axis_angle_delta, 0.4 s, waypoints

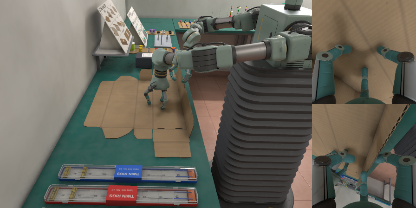R 449 -111 881, 22 39 -90, -95 28 -11, 47, tips 0 -31 133, 28 17 132, -27 15 132. L 565 8 817, 5 0 -100, 100 0 5, 71, tips 0 43 145, 38 -20 145, -40 -19 145. Base. Camera 582 1082 1436, -1 -86 -50, -100 -1 2

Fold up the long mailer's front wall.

right position: 4.7 0.2 -1.8; rotation: -0.93 0.38 -0.03 2.8; gripper: 2.7; thumb: 0.0 0.1 0.0; index: -1.0 -0.9 -0.5; middle: 0.1 0.0 0.0
left position: -0.2 0.3 -1.4; rotation: 0.61 -0.75 -0.25 0.6; gripper: 7.1; thumb: 0.0 0.0 0.0; index: -0.2 -0.2 0.2; middle: 0.5 -0.8 0.2
base: 0.0 0.0 0.0
